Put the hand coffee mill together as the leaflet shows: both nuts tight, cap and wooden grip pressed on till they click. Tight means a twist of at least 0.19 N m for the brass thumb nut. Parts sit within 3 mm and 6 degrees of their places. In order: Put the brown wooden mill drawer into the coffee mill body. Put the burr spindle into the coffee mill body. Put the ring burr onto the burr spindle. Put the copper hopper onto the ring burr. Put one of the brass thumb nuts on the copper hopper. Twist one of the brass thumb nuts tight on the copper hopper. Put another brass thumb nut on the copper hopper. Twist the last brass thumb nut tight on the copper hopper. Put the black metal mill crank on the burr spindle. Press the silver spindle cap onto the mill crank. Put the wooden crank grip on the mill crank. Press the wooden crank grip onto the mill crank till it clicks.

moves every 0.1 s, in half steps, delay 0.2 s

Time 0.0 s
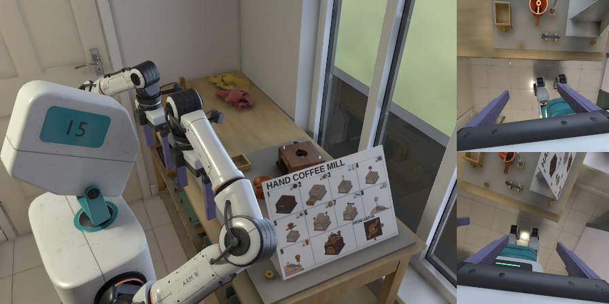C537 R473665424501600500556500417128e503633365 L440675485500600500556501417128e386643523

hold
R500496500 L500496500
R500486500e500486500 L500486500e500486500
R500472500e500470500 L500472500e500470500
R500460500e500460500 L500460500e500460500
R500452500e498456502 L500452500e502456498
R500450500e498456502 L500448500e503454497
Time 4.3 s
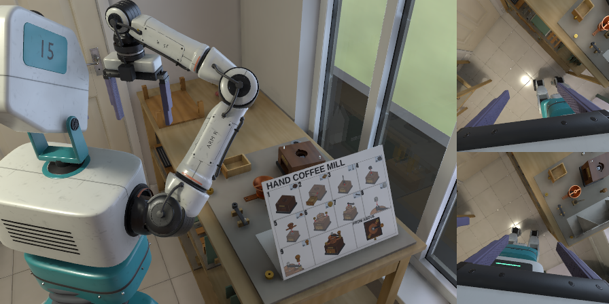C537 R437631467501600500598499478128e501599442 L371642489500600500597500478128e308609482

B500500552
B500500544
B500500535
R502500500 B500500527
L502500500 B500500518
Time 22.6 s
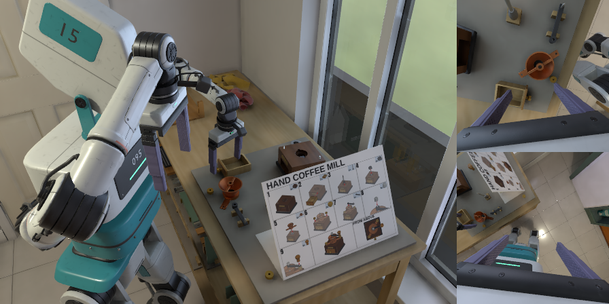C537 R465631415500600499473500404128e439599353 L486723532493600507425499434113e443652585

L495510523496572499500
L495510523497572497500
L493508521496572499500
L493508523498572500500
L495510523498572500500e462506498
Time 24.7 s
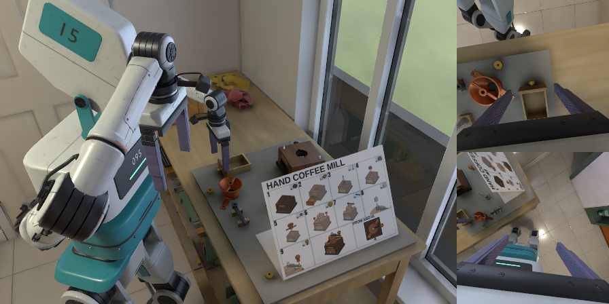C537 R464631415500600499473500404128e439599353 L481734548500600500461500592113e417653586

L500546500e512504501
L500536500e512500501
L500520500
L500506500
hold
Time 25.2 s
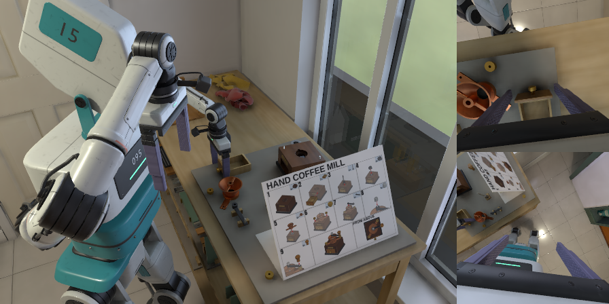C537 R464631415500600499473500404128e439599353 L481745548500600500461500592113e420654586

L500498500500500500473
L500500500
hold
hold
hold
hold
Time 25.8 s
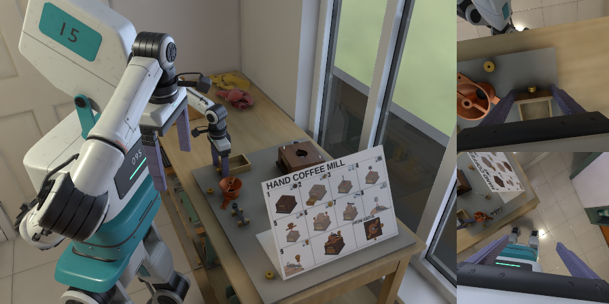C537 R464631415500600499473500404128e439599353 L481745548500600500461500592090e420654586

L500500500500500500496
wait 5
L502476500
L509452504
L532454513500502500500
L557468520500506500500
L579488521500508500500e565504502
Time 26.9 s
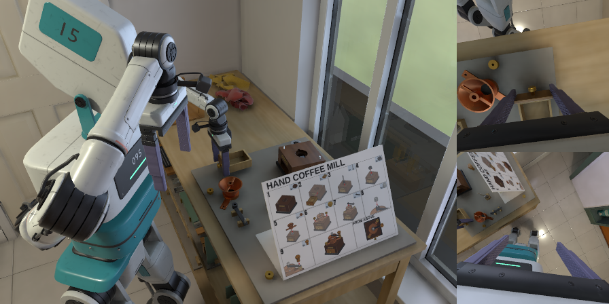C537 R464631415500600499473500404128e439599353 L482739549500600500461500592090e419653586

L589506515500508500500
L579514482500510500500
L562514448500510498500
L546512426501510496500
L535510422500508498500
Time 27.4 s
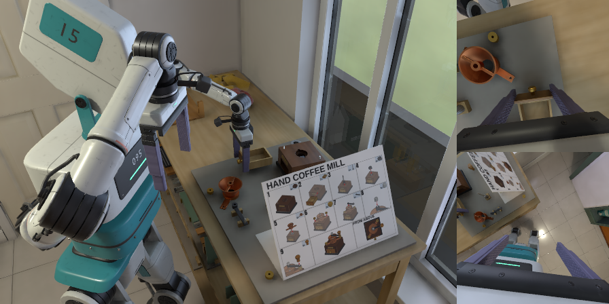C537 R465631415500600499473499404128e439599353 L503738549499600500469500595090e438653586

L530508445
L528504473498502500500
L516500491
hold
L500500500
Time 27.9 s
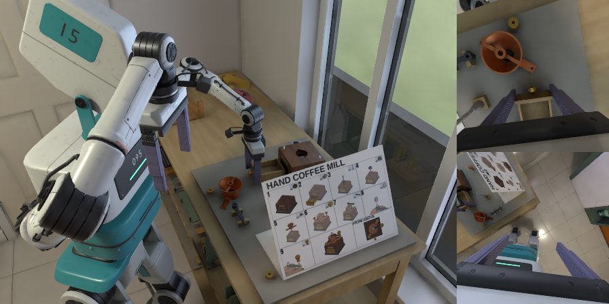C537 R465631415500600499473499404128e439599354 L512740535499600500474500597090e457651581

hold
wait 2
L502498500
L504498499
L512498501
L520500504
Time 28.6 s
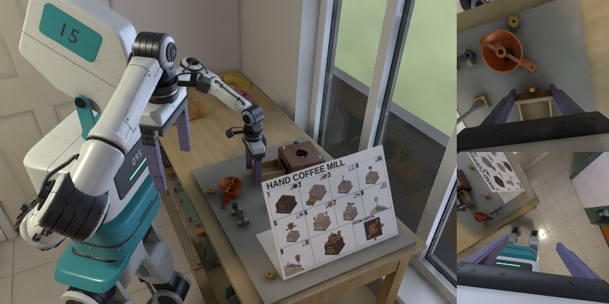C537 R464631415500600499473500404128e439599353 L513740535500600500474500596090e457651581

L521500507
L523500507
L529500508
L537500510
L541500511
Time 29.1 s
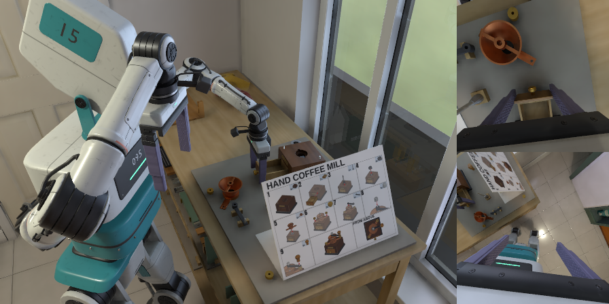C537 R464631415500600499473500404128e439599353 L517740536499600499474500596090e460650580

L543500511500500498500
L543500509e528494485
L543498509e528492483
L543498511e528496483
L543500511e526498485
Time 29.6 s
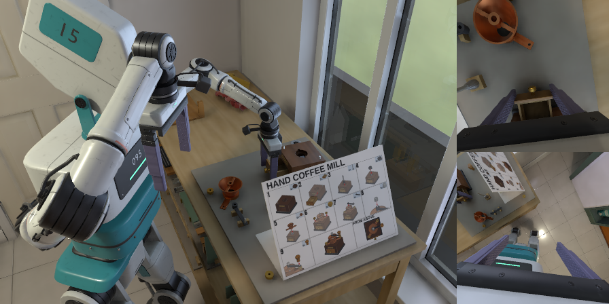C537 R464631415501600499473500404128e439598353 L529740539500600500474500596090e469649576

L539500510e524500485
L533498509e521500486
L519498506e512500492
Le504500499
hold
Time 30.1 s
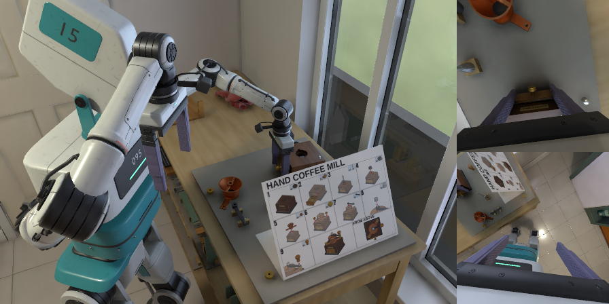C537 R465631415500600499473500404128e439599353 L539740542500600499474500596090e474649572

hold
L502500500500502500514
hold
hold
hold
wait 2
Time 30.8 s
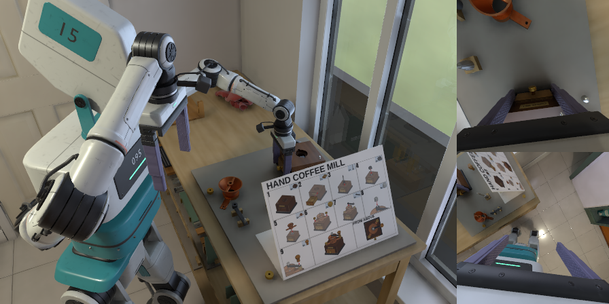C537 R464631414500600499473500404128e439599353 L540740542500600500474500596103e475649572

L500496502
L492476500
L485452495
L482436488
L486432479500498500500
L506442454500496502500
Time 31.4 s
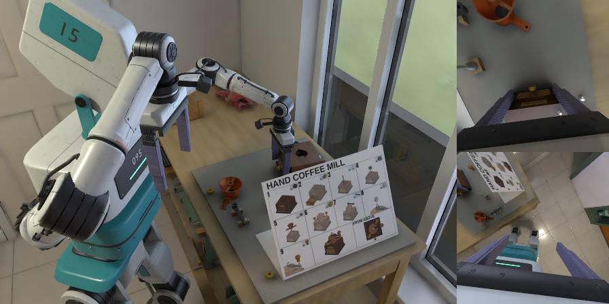C537 R465631415500600499473499404128e439599353 L538735542500600500474500597104e472648573

L525454430500494502460e546480465
L529466412502494502460e557478453
L520472406502492500460e554478450
L496474405500492500500e539482459
L469474407498492500460e524484472
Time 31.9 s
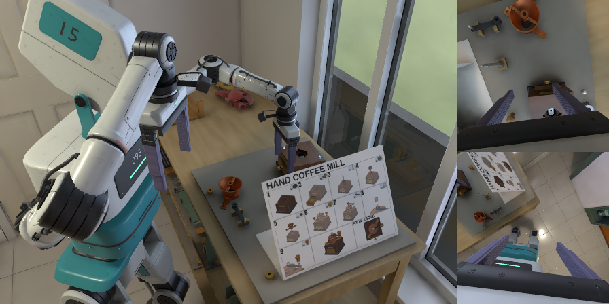C537 R465631414500600499473499404128e439599353 L542719524500600500469499595100e481642565

L449476415498492500477
L442478426500494500500
L450484444500494500500
L463490463
L481494482
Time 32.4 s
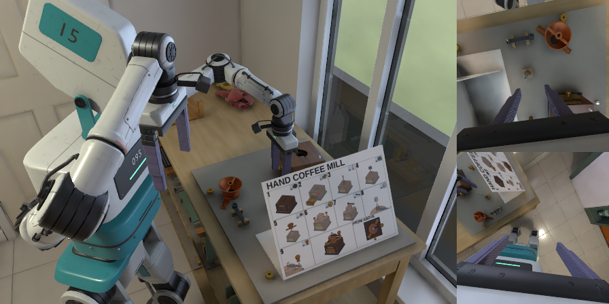C537 R464631415500600499473499404128e439599353 L531713501500600501463499593060e486639561

L495498495
hold
hold
hold
L502522502
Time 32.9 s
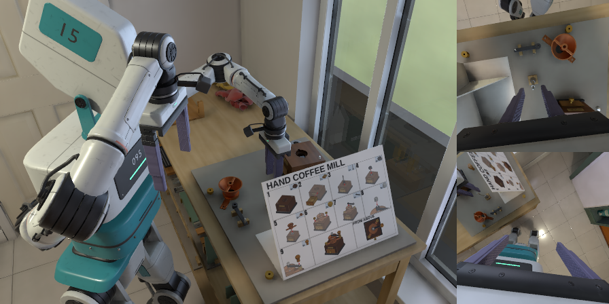C537 R465631415500600499473500404128e439599353 L528712498500600501462500592044e486639560

L502546502498498502500
L502558502
L502556500e505510495
L500550500e505510495
L500540498
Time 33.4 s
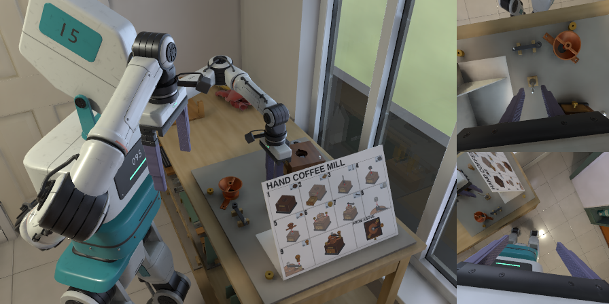C537 R465631415500600499473500404128e439599353 L528720498499600500461500592044e486642560

L500524500
L500508500
hold
L500500500500500500462
hold
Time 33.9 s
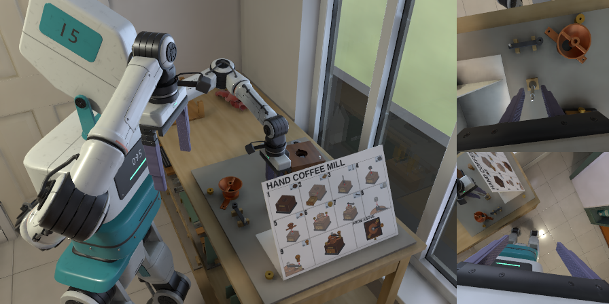C537 R464631415500600499473500404128e439599353 L528729498500600500461500592044e487644559

hold
hold
hold
hold
hold
hold
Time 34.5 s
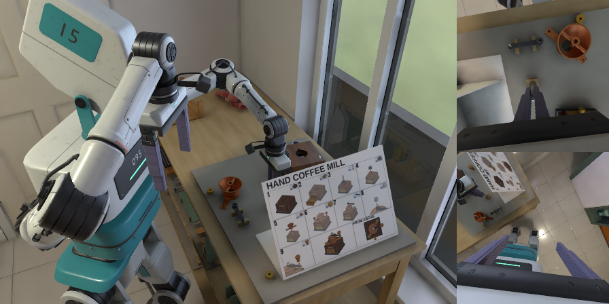C537 R464631415500600499473500404128e439599353 L528729498500600500461500592009e487644559

L499476504
L499450512500502500500
L501440541
L504440568500504500500
L504450587500506500500
L508462598500506500500
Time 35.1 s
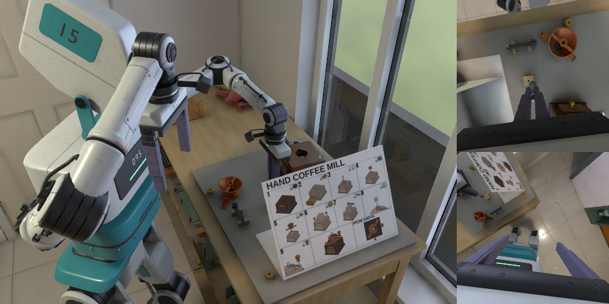C537 R464631414500600499473500404128e439599353 L528719505500600500462500592009e484642563

L518466598500506500500e453500537
L531466593502506500500e471494520
L550466582502506500500
L566466573502506500500
L581468560502506500500
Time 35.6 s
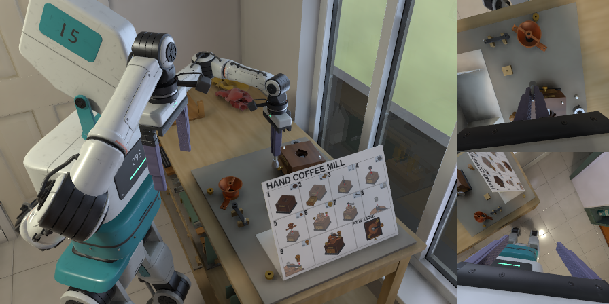C537 R464631415500600499473500404128e439599354 L535707532499600499468501595009e472642573

L588474549502506498500
L583490540502506498500
L573506532
L549522521500502498500
L523530509
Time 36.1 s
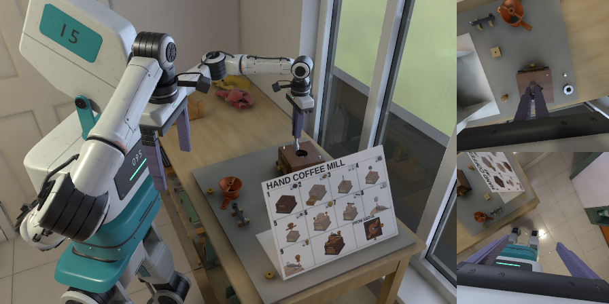C537 R465631415501600499473500404128e439599354 L556703546498600499473501596009e483639563

L508522502
hold
L502500498502500498500
hold
hold
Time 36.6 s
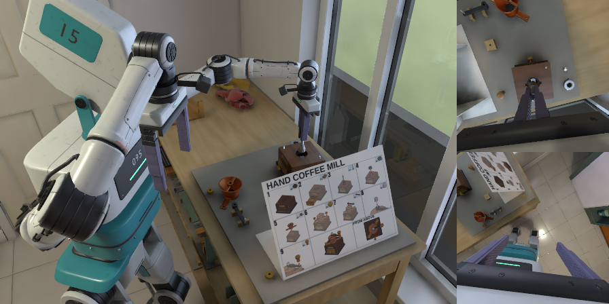C537 R464631415500600499473500404128e439599354 L559707548499600500473500596009e485641561

L500504500
L500510502
L500514502
L500516502
L500516500
